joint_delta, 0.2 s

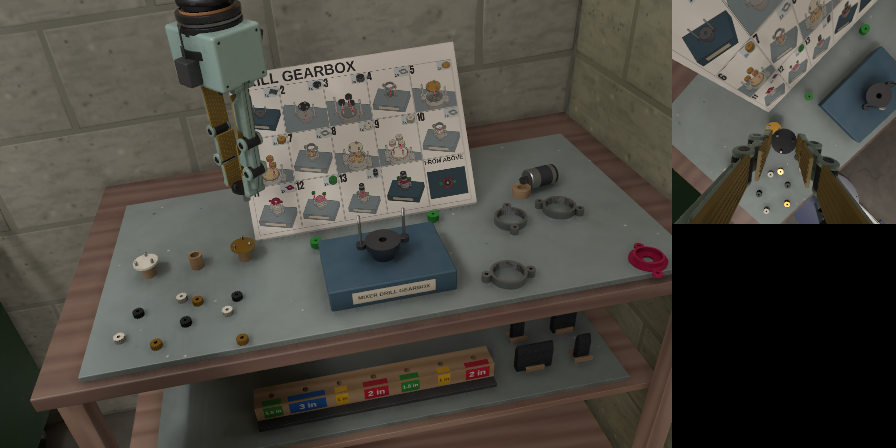R joints 24 38 112 2 29 27, 679 -288 186, 1 2 -100, -80 -59 -2, 41. Torso joints 164. Camera -162 -364 637, 82 -6 -56, -15 -98 -11

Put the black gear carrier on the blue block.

R543497493472514467493
